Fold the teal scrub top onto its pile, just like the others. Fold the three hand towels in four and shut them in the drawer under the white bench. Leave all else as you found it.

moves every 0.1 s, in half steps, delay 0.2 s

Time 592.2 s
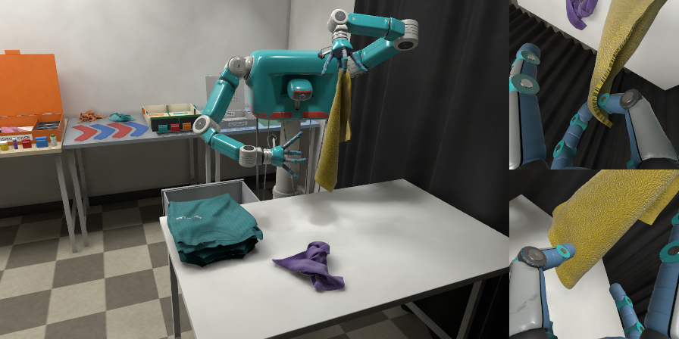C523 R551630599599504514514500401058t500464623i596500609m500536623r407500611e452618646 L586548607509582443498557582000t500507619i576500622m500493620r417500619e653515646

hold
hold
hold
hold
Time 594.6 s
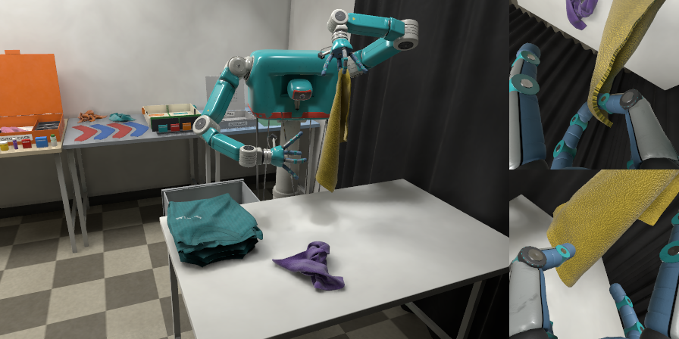C523 R551630599599504514514500401058t500464623i596500609m500536623r407500611e452618646 L586548607509582443498557582000t500507619i576500622m500493620r417500619e653515646

hold
hold
hold
hold
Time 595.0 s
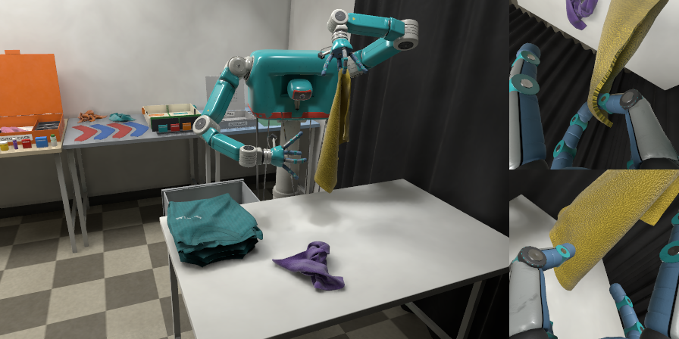C523 R551630599599504514514500401058t500464623i596500609m500536623r407500611e452618646 L586548607509582443498557582000t500507619i576500622m500493620r417500619e653515646

hold
hold
hold
hold
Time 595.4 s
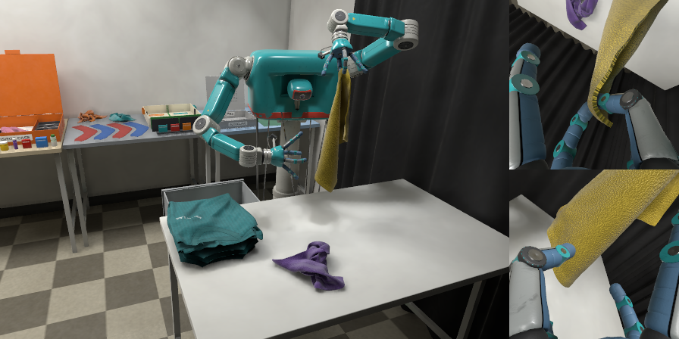C523 R551630599599504514514500401058t500464623i596500609m500536623r407500611e452618646 L586548607509582443498557582000t500507619i576500622m500493620r417500619e653515646

hold
hold
hold
hold
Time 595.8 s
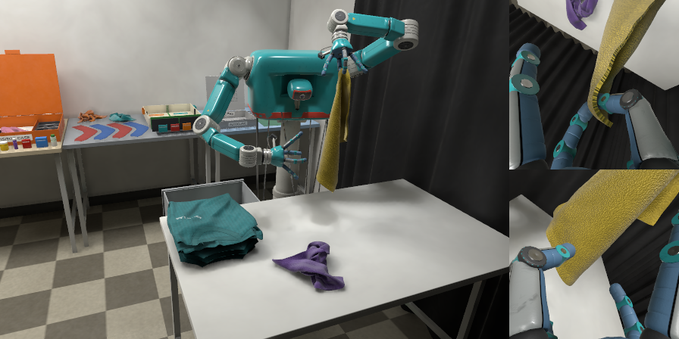C523 R551630599599504514514500401058t500464623i596500609m500536623r407500611e452618646 L586548607509582443498557582000t500507619i576500622m500493620r417500619e653515646

hold
hold
hold
hold
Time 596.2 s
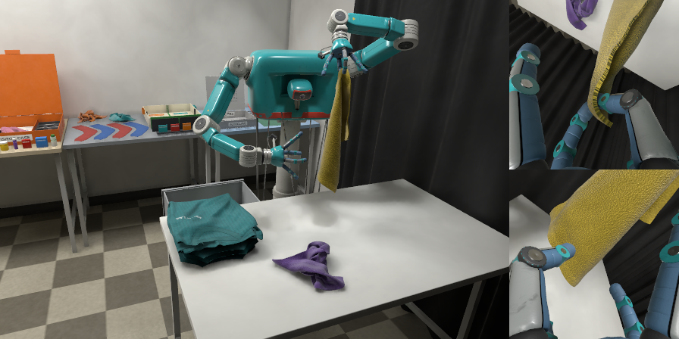C523 R551630599599504514514500401058t500464623i596500609m500536623r407500611e452618646 L586548607509582443498557582000t500507619i576500622m500493620r417500619e653515646

hold
hold
hold
hold
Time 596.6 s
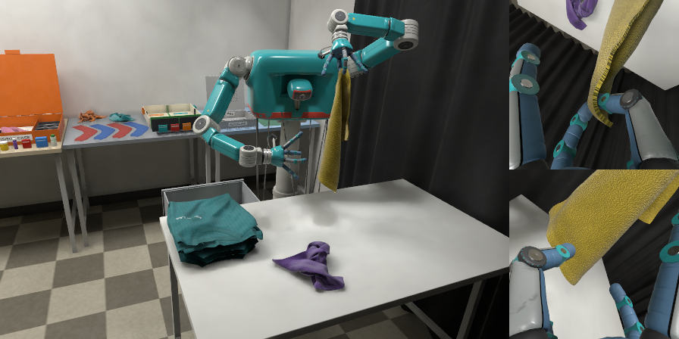C523 R551630599599504514514500401058t500464623i596500609m500536623r407500611e452618646 L586548607509582443498557582000t500507619i576500622m500493620r417500619e653515646

hold
hold
hold
hold
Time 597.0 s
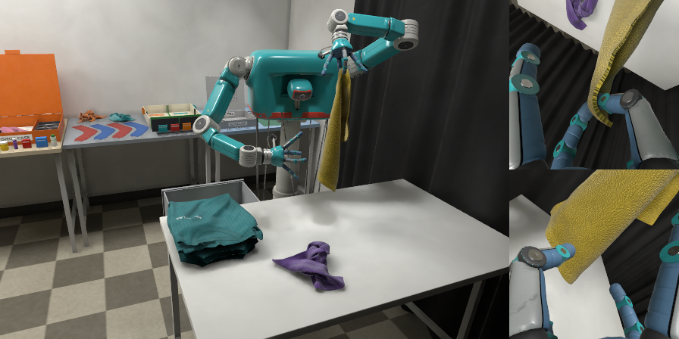C523 R551630599599504514514500401058t500464623i596500609m500536623r407500611e452618646 L586548607509582443498557582000t500507619i576500622m500493620r417500619e653515646

hold
hold
hold
hold
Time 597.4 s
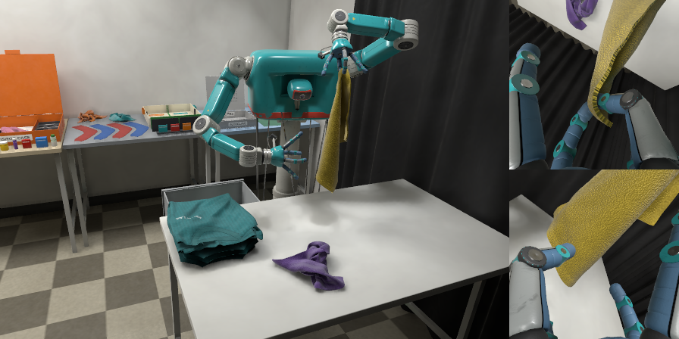C523 R551630599599504514514500401058t500464623i596500609m500536623r407500611e452618646 L586548607509582443498557582000t500507619i576500622m500493620r417500619e653515646

hold
hold
hold
L498498502500496500500
R500498502 L498498502500492502500
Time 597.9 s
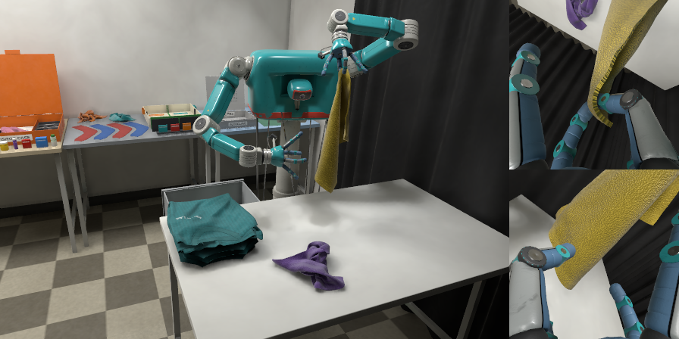C523 R551630599599504514514500401058t500464623i596500609m500536623r407500611e452618646 L586548607509582443497557582000t500507619i576500622m500493620r417500619e653515646

R498500502 L498496500501488504500
R498500502500502500500 L500496498501484506500
R497500504 L500498498499480506500
R497502504e496500501 L500500500499478508500
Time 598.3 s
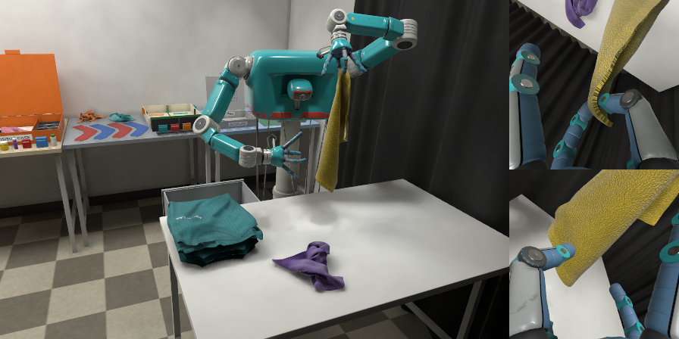C523 R551630599599504514514500401058t500464623i596500609m500536623r407500611e452618647 L586548607512582445487557581000t500507619i576500622m500493620r417500619e651514646

R496502501498502498500e496500501 L498498500501476508500e489484504
R496502501 L500498498501476508500e488474510
R495502503 L500496498499476508500
R497502504 L500498500501476508500
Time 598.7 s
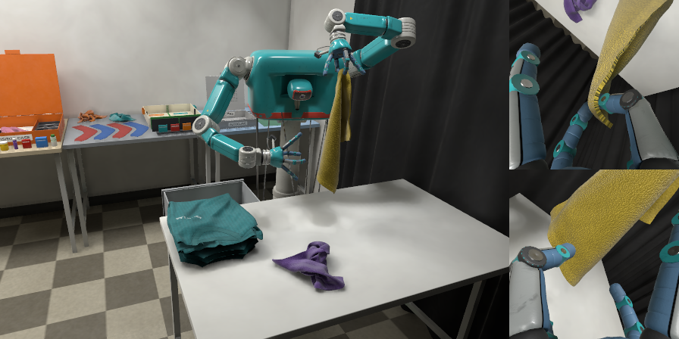C523 R550631599599503513513499401058t500464623i596500609m500536623r407500611e452618647 L586548606517583447470555578000t500507619i576500622m500493620r417500619e649511646

R498502502 L498500498501476506500
R498502502500502500500 L499498496501478506500
R498500502 L498498498499478508500e489484506
R498500502 L500498500499476508500e490474515
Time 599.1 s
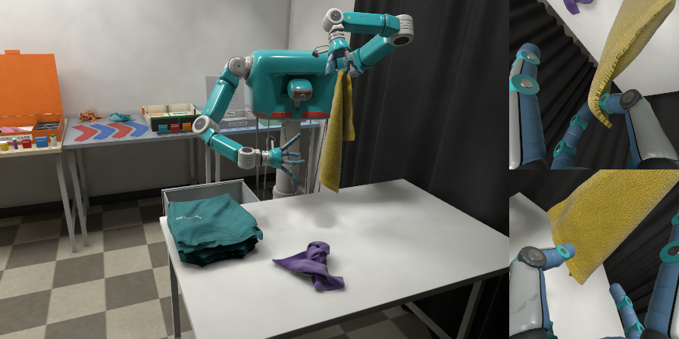C523 R549632599599503512512500401058t500464623i596500609m500536623r407500611e451618648 L586548605521584451456553572000t500507619i576500622m500493620r417500619e646511645

R496500501 L500496500501476508500
R495502503500502498500 L498498498501476508500
R498502502 L501498496501476508500
R498502502 L500498498501476508500
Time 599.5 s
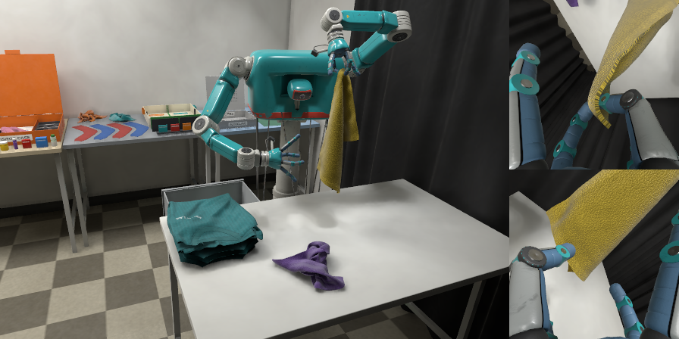C523 R549633599599502511511500401058t500464623i596500609m500536623r407500611e451619649 L586548605524586455441550563000t500507619i576500622m500493620r417500619e643507647

L500498500499478508500
R497502504500502500500 L498498500499478506500
R497502504 L498498498501476506500
R498502502 L501498496501476508500e490494500
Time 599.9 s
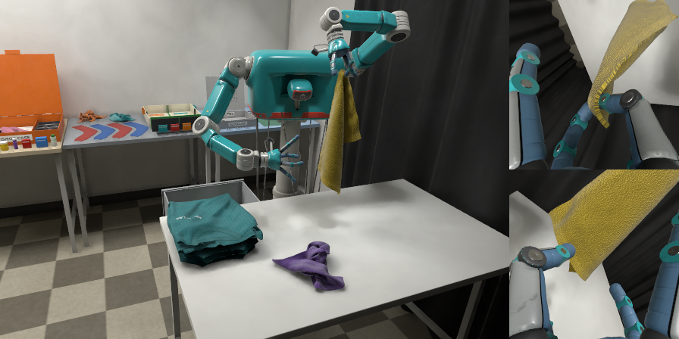C523 R548634599599502510510500400058t500464623i596500609m500536623r407500611e451619649 L586549604527588460427546550000t500507619i576500622m500493620r417500619e641508646

R498500502 L500498498499478508500e491486509
R498500502500502500500 L500498498499476508500e490482511
R495502503 L500498500501476508500
R495502503 L498496500501476508500
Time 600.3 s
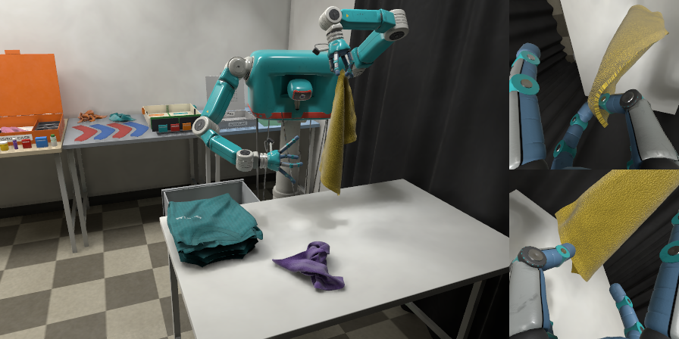C523 R548635599600502509509500400058t500464623i596500609m500536623r407500611e451620650 L587549603528589464417541538000t500507619i576500622m500494620r417500619e639505647

R498502502 L500498498501478508500
R498500502500502498500 L501500496501478508500t500484489
R498502502 L500500498499476506500
R497502504 L500498498499476506500
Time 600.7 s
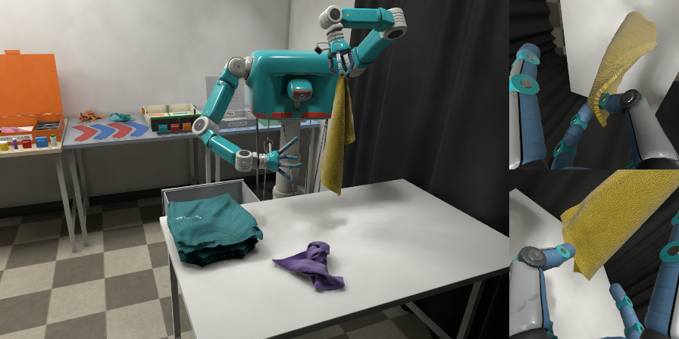C523 R547636599600501508508500400058t500464623i596500609m500536623r407500611e451620651 L587549602528591470410536524000t500507619i576500622m500494620r417500619e638505647

R498502502 L498496498501478508500e494496501
R498502502 L500498498501476508500e491488507
R498500502500502500500 L500498498499476508500e490482511
R495502503 L500498498499476508500
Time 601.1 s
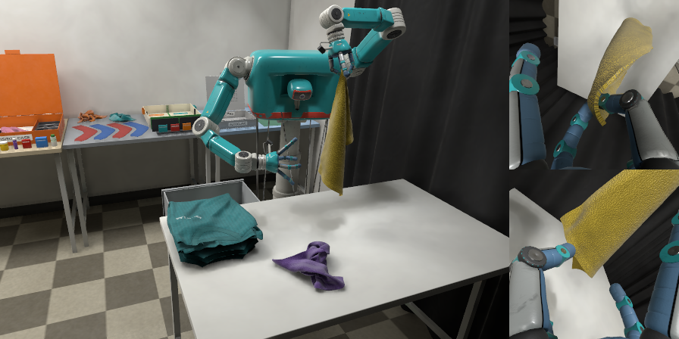C523 R547637600600501508508500400058t500464623i596500609m500536623r407500611e451620652 L587550601528593476405530505000t500506619i576500622m500494620r417500619e636504647

R495502503 L498498500501478508500
R498502502 L500498498501478506500
R498502502500502498500 L503498496501476506500
L500498498501476508500e493492507
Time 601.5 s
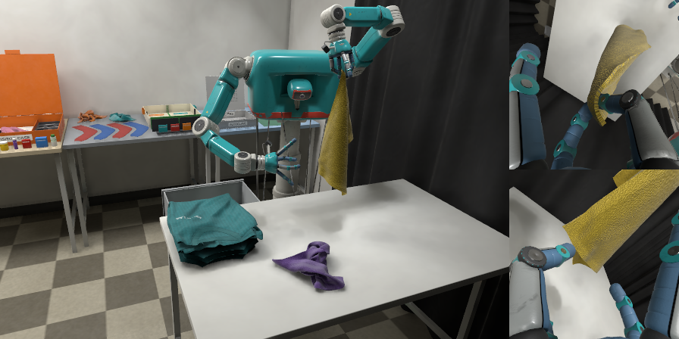C523 R546638600600501507507500400058t500464623i596500609m500536623r407500611e451621652 L587550601527594481404525488000t500506619i576500622m500494620r417500619e635503647

R497500504 L500498500501478508500e492484513
R495500503 L500496500499478508500
R496502501500502500500 L500498498499478506500
R498502500 L500498498499482506500
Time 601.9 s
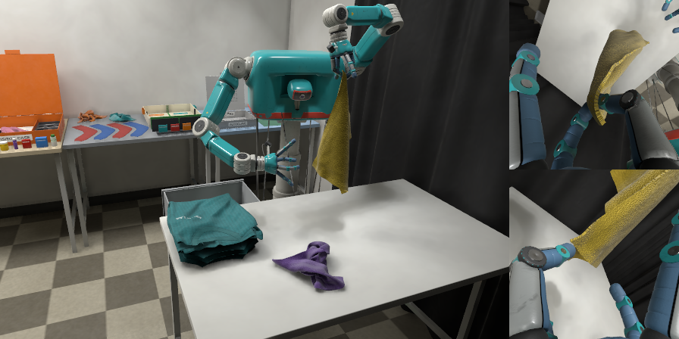C523 R545638600600500506506500400058t500464623i596500609m500536623r407500611e451621653 L587550600524596485406519472000t500506619i576500622m500494620r417500619e634501649

R500500502 L500498498499486504500
L500496500499490504500
R499498504
hold
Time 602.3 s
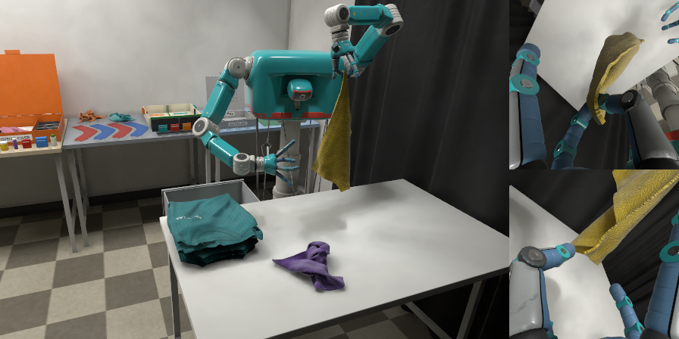C523 R545639600600500505505500400058t500464623i596500609m500536623r407500611e451622654 L587550599523597487408517463000t500506619i576500622m500494620r417500619e633502648

hold
hold
hold
hold
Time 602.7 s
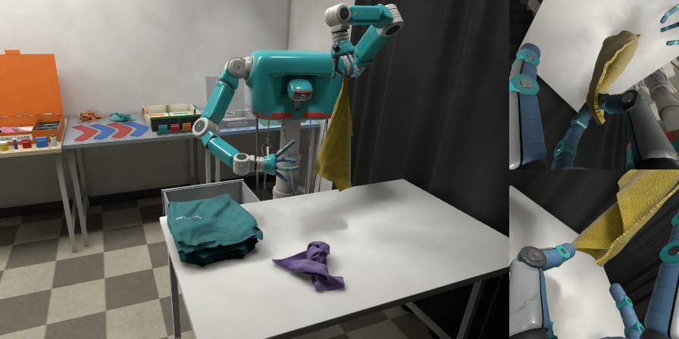C523 R545639600600500505505500400058t500464623i596500609m500536623r407500611e451622654 L587550599522597487409516463000t500506619i576500622m500494620r417500619e634502648

hold
hold
hold
hold
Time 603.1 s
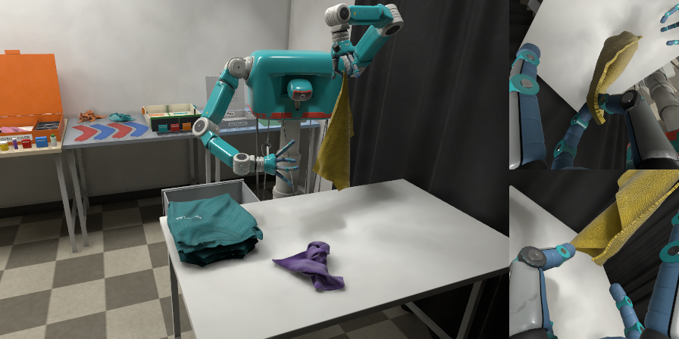C523 R545639600600500505505500400058t500464623i596500609m500536623r407500611e451622654 L587550599522597487409516463000t500506619i576500622m500494620r417500619e634502648

hold
hold
hold
hold
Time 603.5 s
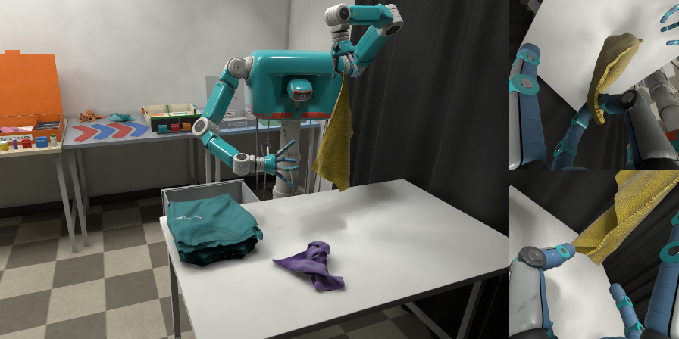C523 R545639600600500505505500400058t500464623i596500609m500536623r407500611e451622654 L587550599522597487409516463000t500506619i576500622m500494620r417500619e634502648

hold
hold
hold
hold
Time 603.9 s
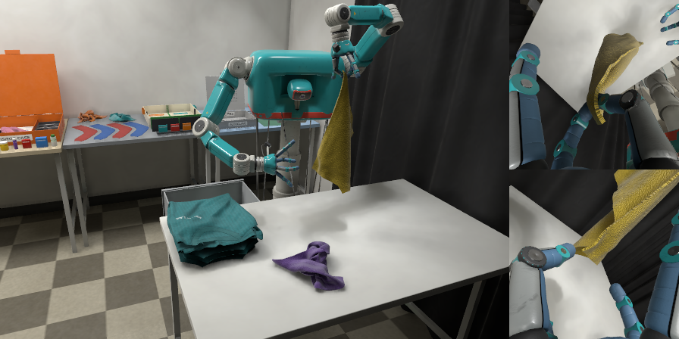C523 R545639600600500505505500400058t500464623i596500609m500536623r407500611e451622654 L587550599522597487409516463000t500506619i576500622m500494620r417500619e634502648

hold
hold
hold
hold
hold
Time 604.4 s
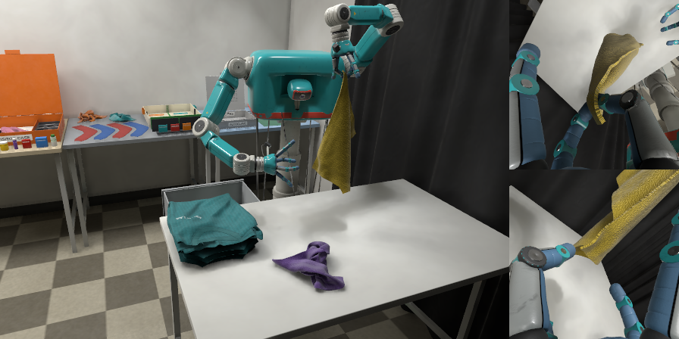C523 R545639600600500505505500400058t500464623i596500609m500536623r407500611e451622654 L587550599522597487409516463000t500506619i576500622m500494620r417500619e634502648

hold
hold
hold
hold
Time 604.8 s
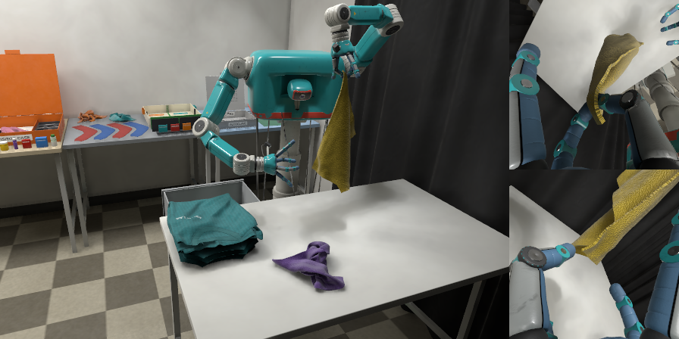C523 R545639600600500505505500400058t500464623i596500609m500536623r407500611e451622654 L587550599522597487409516463000t500506619i576500622m500494620r417500619e634502648

hold
hold
hold
hold
